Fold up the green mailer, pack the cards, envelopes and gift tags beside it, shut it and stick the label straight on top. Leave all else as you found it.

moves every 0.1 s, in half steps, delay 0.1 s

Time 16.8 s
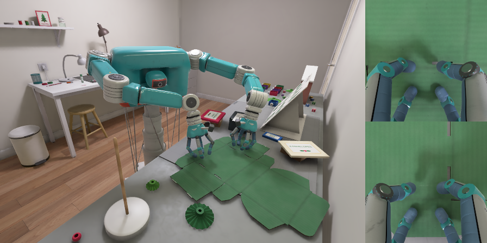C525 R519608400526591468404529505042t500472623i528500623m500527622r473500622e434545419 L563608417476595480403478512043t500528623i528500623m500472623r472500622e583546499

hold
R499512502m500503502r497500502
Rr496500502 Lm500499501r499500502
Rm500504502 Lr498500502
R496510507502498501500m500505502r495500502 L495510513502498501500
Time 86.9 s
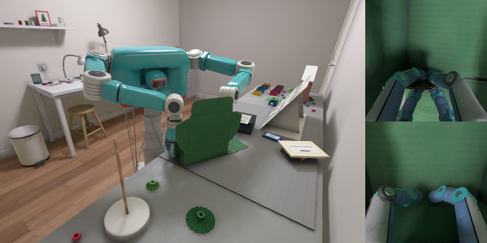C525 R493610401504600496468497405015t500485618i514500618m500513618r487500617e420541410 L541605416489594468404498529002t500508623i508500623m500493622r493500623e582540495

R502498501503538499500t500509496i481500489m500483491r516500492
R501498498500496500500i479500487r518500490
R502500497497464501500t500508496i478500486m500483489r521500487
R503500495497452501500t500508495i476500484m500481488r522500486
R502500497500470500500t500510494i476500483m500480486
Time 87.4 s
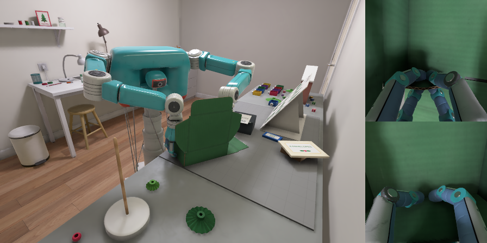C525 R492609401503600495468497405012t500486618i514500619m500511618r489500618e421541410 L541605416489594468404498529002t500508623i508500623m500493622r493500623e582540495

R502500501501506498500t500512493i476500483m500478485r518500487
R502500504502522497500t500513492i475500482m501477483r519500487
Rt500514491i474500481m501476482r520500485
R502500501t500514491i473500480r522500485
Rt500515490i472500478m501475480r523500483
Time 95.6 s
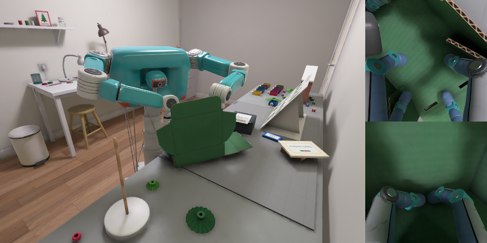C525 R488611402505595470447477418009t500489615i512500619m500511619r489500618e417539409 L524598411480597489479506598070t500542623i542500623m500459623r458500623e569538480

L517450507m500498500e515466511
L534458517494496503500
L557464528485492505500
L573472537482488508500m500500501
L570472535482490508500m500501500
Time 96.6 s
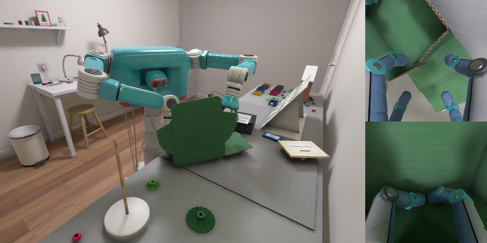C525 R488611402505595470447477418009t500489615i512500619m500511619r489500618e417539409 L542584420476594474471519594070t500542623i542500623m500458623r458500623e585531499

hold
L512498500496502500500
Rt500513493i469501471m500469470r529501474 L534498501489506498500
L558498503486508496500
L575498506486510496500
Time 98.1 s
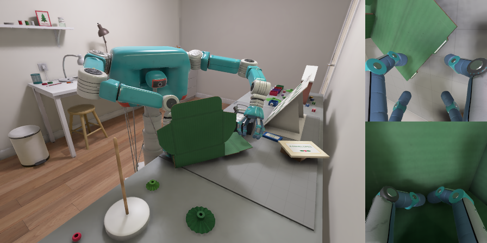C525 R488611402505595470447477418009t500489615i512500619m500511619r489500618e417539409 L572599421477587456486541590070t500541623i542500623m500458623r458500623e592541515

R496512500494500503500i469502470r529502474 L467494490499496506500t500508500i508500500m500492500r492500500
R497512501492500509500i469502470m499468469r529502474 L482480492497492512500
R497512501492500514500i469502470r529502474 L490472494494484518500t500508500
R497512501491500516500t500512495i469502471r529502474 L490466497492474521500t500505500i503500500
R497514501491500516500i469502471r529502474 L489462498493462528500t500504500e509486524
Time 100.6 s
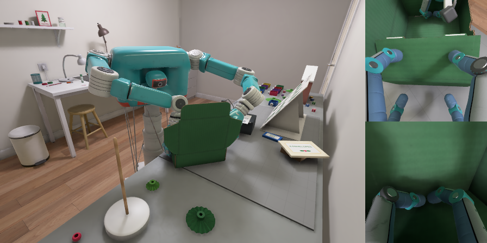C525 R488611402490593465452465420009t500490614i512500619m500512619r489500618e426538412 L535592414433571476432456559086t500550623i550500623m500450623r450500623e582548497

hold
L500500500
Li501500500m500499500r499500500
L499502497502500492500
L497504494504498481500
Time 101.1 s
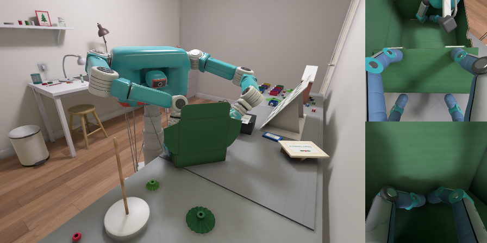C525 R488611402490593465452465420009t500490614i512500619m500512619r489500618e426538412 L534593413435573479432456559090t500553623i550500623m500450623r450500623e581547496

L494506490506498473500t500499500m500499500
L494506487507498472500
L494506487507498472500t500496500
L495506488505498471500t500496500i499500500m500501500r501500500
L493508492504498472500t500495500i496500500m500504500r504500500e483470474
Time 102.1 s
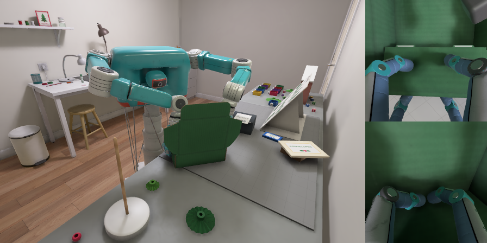C525 R488611402489593465452464420009t500490614i512500619m500512619r489500618e425538412 L534599410478597488416488553058t500536622i529500620m500465621r464500622e572535482

R496514500497500501500 L491532499507500476500t500490498i491500498m500516496r517500496
L492534502505500484500t500502502i504500502m500501501r501500501
L492530502502502492500t500503502i502500502m500500501r501500501
L492524502502502497500t500498501i495500500m500507500r507500500
L496518502503500499500t500493498i488500497m500512498r512500498
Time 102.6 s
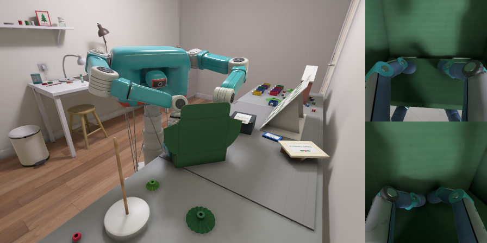C525 R488611402490593465452465420009t500490614i512500619m500512619r489500618e425538412 L534605410494599491415500553047t500530622i527500621m500469621r470500621e568535479

L497516501503500499500t500495499i491500498m500510498r510500498
L497514501501500498500t500488495i481500492m500521492r521500492
Rt500514492 L496512502502500497500t500479489i470500481m500533481r533500481
L496510502503500495500t500477486i466500475m500536476r537500475
L492506502503500495500t500485491i472500479m500531479r532500478
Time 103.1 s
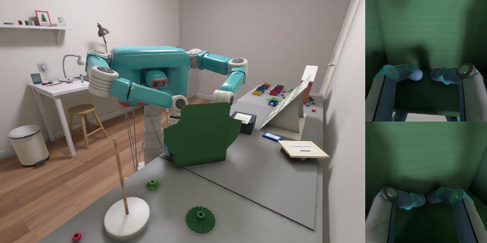C525 R488611402489593465452465420009t500490614i512500619m500512619r489500618e425538412 L536608411499600492415503552013t500510614i511500615m500483617r483500618e567535478

L490504501t500493496i479500484r527500480
L495504501502502501500
L499504502503502502500
L501506503i478500484
L502506504503500502500
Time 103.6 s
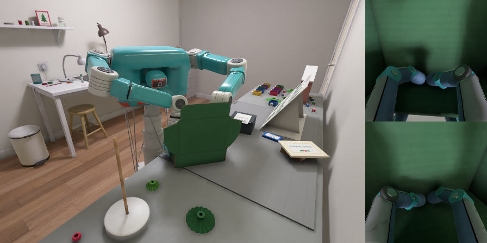C525 R488611402490593465452465420009t500489614i512500619m500512619r489500618e425538412 L536608411501600493415504553013t500510614i511500615m500484617r484500618e566535477

hold
L502506504502480504500t500493495
L503506502502452504500
L503506502
L502506501502502501500i475500481m500524482
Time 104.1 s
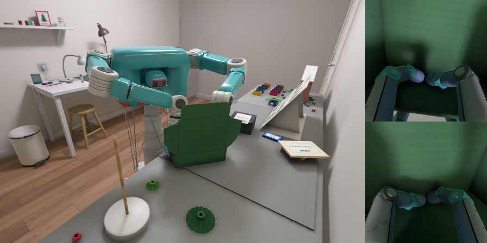C525 R488611402490593465452465420009t500490614i512500619m500512619r489500618e425538412 L537608411501600495407503537009t500510614i514500618m500487616r483500618e566535477

L502508501500534500500m500522483r528500479
L500506500500546500500i474500479r526500480
L500506500r524500481
L499508502501492503500m500523483r522500483
L499508502501480503500
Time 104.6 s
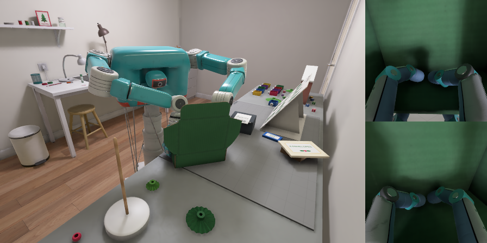C525 R488611402490593465452465420009t500490614i512500619m500512619r489500618e425538412 L537608411501600494416504554012t500512615i513500617m500487617r488500617e566535477

hold
hold
R496512500 L499506502
R497504501 L499500502
R500496500 L501494503501494503500
R507494495496492500500 L505494512501488503500
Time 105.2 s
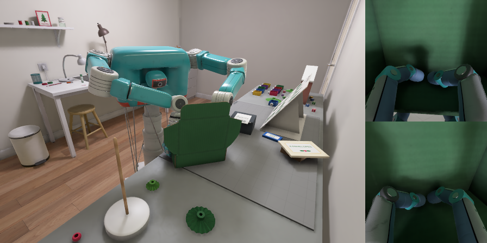C525 R488611402489593466452465420009t500489614i512500619m500512619r489500618e426537412 L537608411501600495414503551011t500512615i514500618m500487617r487500617e566535477

R514496492496482500500 L507494525499480502500
R522498490496472500500 L510498536499470502500
R529498486496466500500 L511498541500464500500
R531498486496464500500 L510498543502462501500
R533498487497464501500 L507500543501462503500
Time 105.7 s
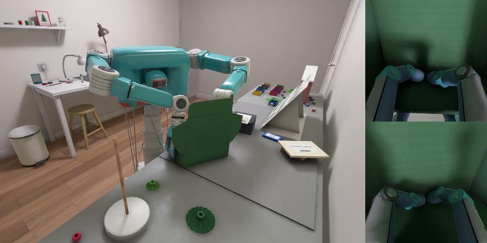C525 R494611399497593463471464411009t500489615i512500619m500512619r489500618e427537413 L539607419502600495405503530012t500512615i514500618m500487617r487500617e573533483

R535498488497464501500 L506500542499462502500
R537498489497466498500 L505500540500464500500
R531498490497472498500 L503500534502468501500
R525500493497478498500 L501500526502474501500
R514508496497488498500 L501506514
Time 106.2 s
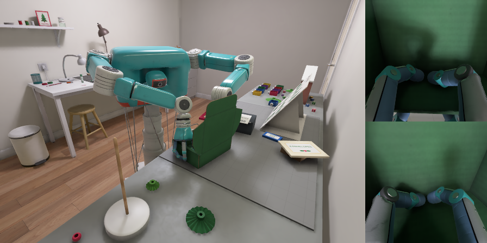C525 R503611396508593464498465407009t500489615i512500619m500511619r489500618e430537415 L541607428503600495400503501012t500512615i514500618m500487617r487500617e578532489

R503516499 L499512506499494502500
L499510502
R498512499498500499500
L499508502
Le498498496
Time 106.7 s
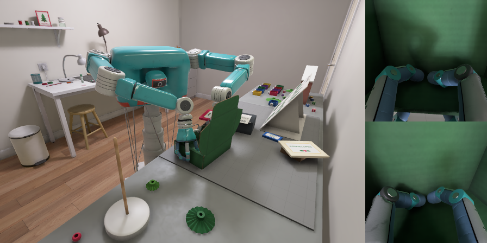C525 R504611395509593465502465407009t500490614i512500619m500512619r489500618e431538415 L541608430503600495400503497012t500512615i514500618m500487617r487500617e578532489

hold
hold
R500506500t500511494i475500481m500475480r523500482 L499504502i475500480m500522483
R500500500t500504498i490500495m500490495r509500495 L499498502t500501501i486500491m500511494r511500493
R500496500t500499500i501500500m500501500r499500500 L499498502500498500500t500523508i514500504m500484505r484500505
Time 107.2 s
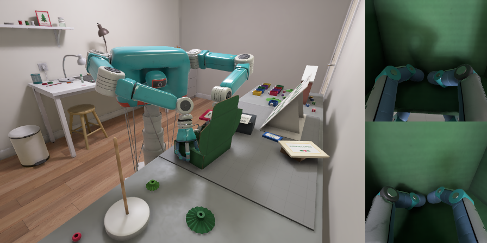C525 R504611395509593465502465406009t500489614i511500619m500512619r489500618e431538415 L541608430503600496400503497012t500512615i514500618m500487617r487500617e578531489

R500494500t500498500i502500500m500502500r498500500 Lt500537509i536500506m500463507r463500507
R500492500t500497500i503500500m500503499r497500500 L500496500t500539506i542500505m500457506r457500506
R499488502t500497501i503500500m500503500r497500501 L500490500t500524501i534500502m500468502r468500502
R497476501t500481506i520500502m500520501r481500503 L502462504t500510499i516500499m500486499r486500499
R497464498t500464508i534500503m500534502r466500504 L505434507500500500500i504500499
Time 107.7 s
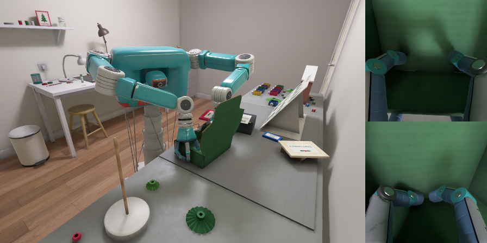C525 R504610395510593464502464407018t500485615i516500619m500516620r485500619e430536414 L541607430503600496400503496090t500552623i551500623m500449623r449500624e579529489

R495452497t500450504i536500503m500546499r460500502 L506420510504502500500
R494446499t500448495i531500501m500549494r468500501 L507426516510502499500i499500500
R494442494511502504500t500465494i518500500m500522499r482500500 L511452529513504498500
R493442492525502510500t500494500m500503501 L514480540510504499500
R488448484530502513500t500514504i504500500m500491503 L511494529507502500500
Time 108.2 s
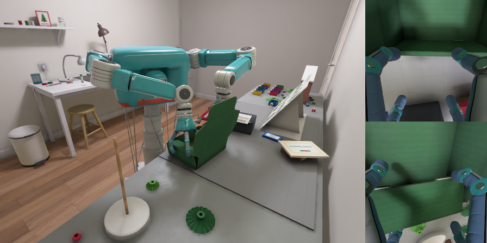C525 R503597394507595469501469405126t500423618i556500623m500568620r443500623e429529413 L544591435504600502400504499092t500553623i553500623m500447623r447500623e581521494

R482458478530502513500t500523505i496500500m500490502r505500500
R481480477531504511500m500491501
R487502483529502510500t500507501m500493501
R492508493517502507500
R497502501 L499498502
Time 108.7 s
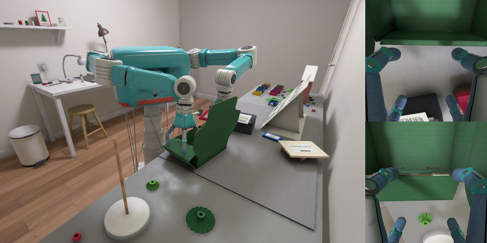C525 R499591389497600496501496400097t500444623i554500623m500555623r447500623e433530416 L545591437504600504400504499092t500553623i553500623m500447623r447500623e581521494

R499496502500500500500t500501500
Rt500502500
hold
R497498501501500498500t500502500i494500500m500494500r506500500 L497498501
R494500499507500488500t500502500i499500500m500499500r501500500 L484500500500502500500
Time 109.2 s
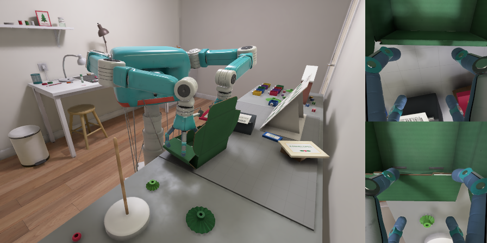C525 R499592389497600497501497400094t500446623i553500623m500553623r447500623e433530416 L545591437504600504400504499092t500553623i553500623m500447623r447500623e581521494

R489502496517502475500 L472504500500504500500
R482500494522502469500m500502500 L477506500500504500500
R482500494522502469500m500502500r498500500 L490510501
R486502496521502468500i501500500 L499514502
R487504495522502469500 L499516502
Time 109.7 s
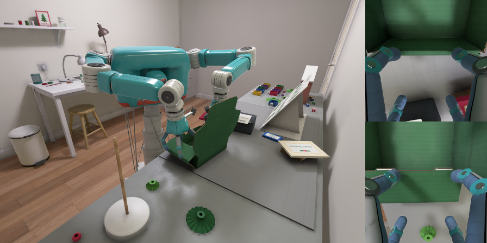C525 R496592388520597513501513401092t500447623i552500623m500552623r448500623e417536409 L541593437504600504400504501092t500553623i553500623m500447623r447500623e580523492

R489508496523500472500 L499518502
R494514499525500473500 L500524504
R497516501525500473500 L501524505
R497516498525498473500 L501520505t500499500i502500502
R500514500523498481500 L501514505
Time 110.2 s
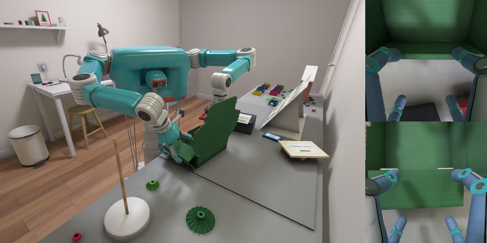C525 R495595388544584533507534406092t500447623i552500623m500553623r448500623e409547408 L540594436504600501400504501093t500554623i551500621m500447623r447500623e580524492

R505512503520498486500 L501508505i503500503
R508508507516498488500
R504508505515498490500 L501510505
R503504502510498494500 Lt500499501i503500502
Li504500502
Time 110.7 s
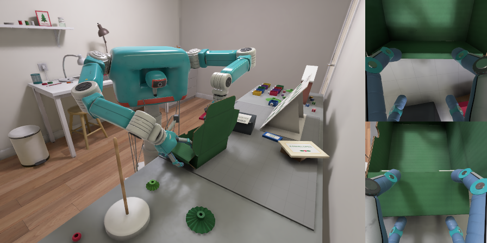C525 R496598390553571547513548413092t500447623i552500623m500553623r448500623e412552410 L540594437504600501400504501092t500553623i552500623m500447623r447500623e580523492

hold
Li504500501
R502496501 Lt500499500
R508492507498500499500 L501518505505500499500i505500500
R514488515496502500500 L501524505504500498500
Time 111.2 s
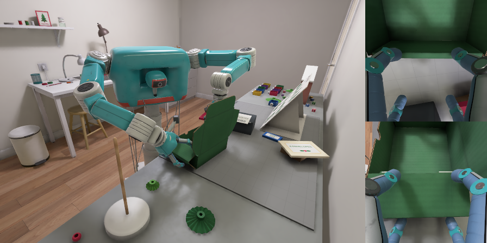C525 R497598390553570547514548413092t500447623i552500623m500553623r448500623e412552410 L540594437504600501400504501092t500553624i552500624m500447623r447500623e580523492

R518486517493502505500 L501528505502500497500
R520486518489500512500 L500530507t500499500
R523486520483500518500 L500528507506502497500t500498500i506500500
R524490523479502520500 L502524508
R525492524478502522500 L503514506511502502500t500497500
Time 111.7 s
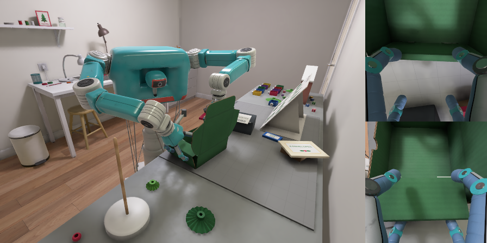C525 R502595395545582536508537407093t500447623i552500623m500553623r447500623e414546409 L540595436506600497400506500094t500554623i552500623m500447623r447500623e581524493

R525496521478500522500m500499500 L501502505514502504500i506500501
R517496514488500514500 L501502505512502503500i506500501
R506498506495500504500r502500501 Lt500497500i506500501
hold
hold
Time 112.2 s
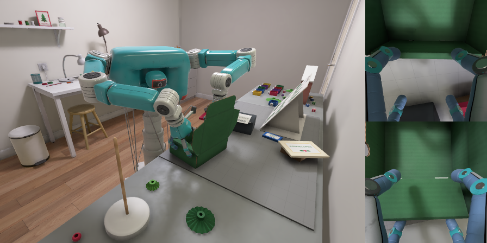C525 R505595398536589527504528404092t500447623i552500623m500553623r446500623e418542410 L540594437504600501400504501091t500552623i554500623m500447623r447500623e581524492

R501506505493500505500i499500500r502500500 L501508503
R501516505486502513500t500506500i490500500m500490500r510500500 L501512503i504500500
R503520506480502519500t500507500r510500500
R506526506475502523500i491500500m500490500r510500500 Lt500500501
R506530506477502524500t500505500i494500500m500491500r509500500
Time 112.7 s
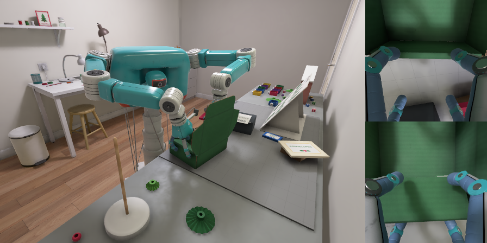C525 R504600398525596514500514401081t500453623i544500623m500548623r451500623e423539411 L540594437504600501400504501091t500552623i554500623m500447623r447500623e581524492

R504530505481502521500t500504500i494500500m500491500r509500500 Li503500500
R501524503488500514500t500507499i491500499m500488499r512500499 Li499500500
R497514501493500508500t500511499i487500498m500486498r515500498 Li497500500
R494510499495500504500t500513498i485500497m500485497r515500497 Lt500501500i497500500
R497510498496500502500t500513498i484500496m500485497r514500497 Li497500500
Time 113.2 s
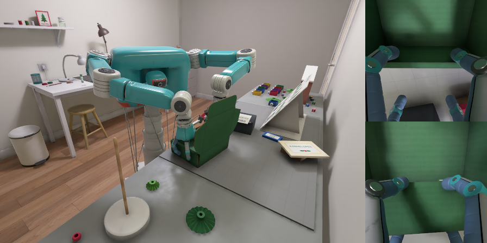C525 R504605398513599503499503400056t500464622i533500622m500534622r466500622e428539414 L540596437504600503400504501091t500552624i554500623m500447623r447500623e580525492

R498510499496502502500t500513498i484500496m500485497r515500497 Lt500501499
R497510501t500511497i485500496m500485496r514500496
R497508501498500503500t500510497i486500496m500486496r514500496
R496508500t500510498i486500496m500486496r513500496
R497504498496500502500t500509498i487500495m500488496r511500496
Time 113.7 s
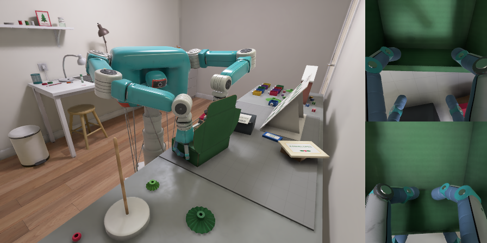C525 R504608397511599501498501400022t500481619i516500618m500517618r483500618e429540414 L540596437504600503400504501092t500553623i553500623m500447623r447500623e580524492

R497504498495500504500t500508498i488500495m500489496r510500497
R496504500494500506500t500508498i487500495m500489496r510500497
R495504497494500506500t500508497i486500494m500488495r511500496
R493506496497500505500i484500492m500486493r512500494
R491508492t500509496i483500491m500485492r513500493
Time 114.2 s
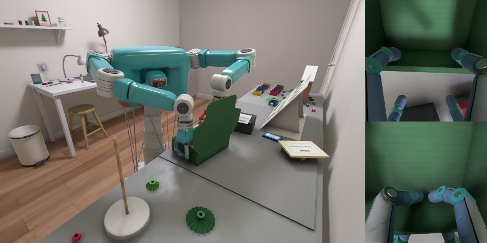C525 R504608397507600496499497400014t500486619i513500619m500513618r488500618e431539415 L540596437504600503400504501092t500553623i553500623m500447623r447500623e580524492

R487508490501502505500t500509495i482500489m500484491r514500492
R487510490t500510494i481500488m500483490r515500491
Rt500511494i480500488m500482489r516500490
R491510495502506501500t500512493
R491510495502530501500i479500487m500481488r517500489
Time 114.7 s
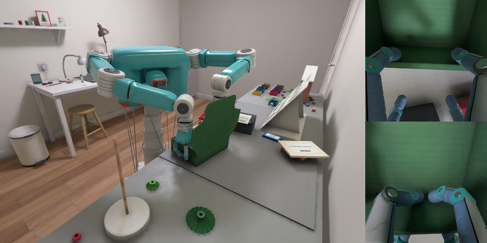C525 R503608396506600497497497400013t500486619i513500619m500513618r488500618e431539415 L540596437504600503400504501092t500553623i553500623m500447623r447500623e580524492

R491510495503550502500t500513492i478500486m500480487r518500488
R495510497502520501500i477500485m500479486r519500487
R495510497499478502500t500514491i476500484m500478485r520500486
R495510497499456502500t500515490i475500483m500477484r521500485
R497510498499454502500i474500481r521500484
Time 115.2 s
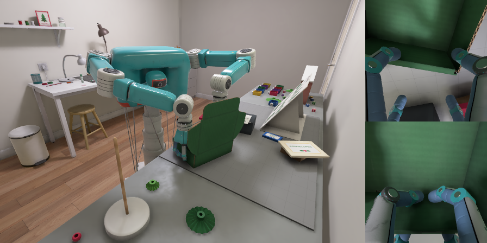C525 R502609395505600497495497400014t500486619i513500619m500513618r489500618e431539415 L540596437504600503400504502092t500553623i553500623m500447623r447500623e580524492

R499510502500484500500t500517488m500476482r521500484
R498510503502514501500t500518488i473500480m500475482r522500483
R498510503502518501500t500518488i472500479m500474481r523500482
Rt500518487i471500477m500473479r525500480
R496510502503504499500
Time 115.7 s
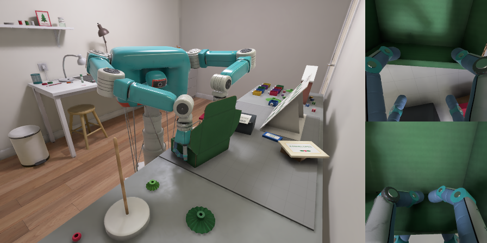C525 R502609395505600496496496400013t500487619i513500619m500512618r489500618e431539415 L540596437504600503400504501092t500553623i554500623m500447623r447500623e580524492

Rt500519486i470500475m500472477r526500478
L500494500
R497504501t500521485i468500473m500470475r528500476 L498476499i498500500
R500498500502502501500 L498460499
R509496496502498501500 L503468499499500502500
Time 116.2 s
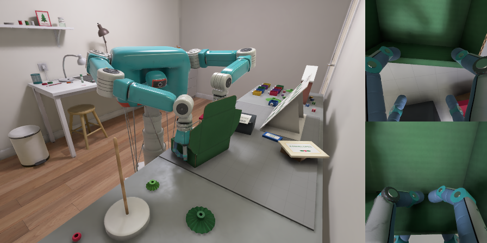C525 R502608395505600497496497400012t500487619i513500619m500512618r489500618e431539415 L540592437504600503400504501092t500553623i553500623m500447623r447500623e580522492

R518496489500494500500 L511486502498500503500
R523498488500490500500t500516489i473500480m500475481r523500482 L516496500496500502500i501500500
R523500488500490500500t500513492i477500485m500480486r518500487 L518498501496500502500
R514510492 L515498502496500502500
R504518498t500514491i476500483m500478484r520500485 L515498502498498503500
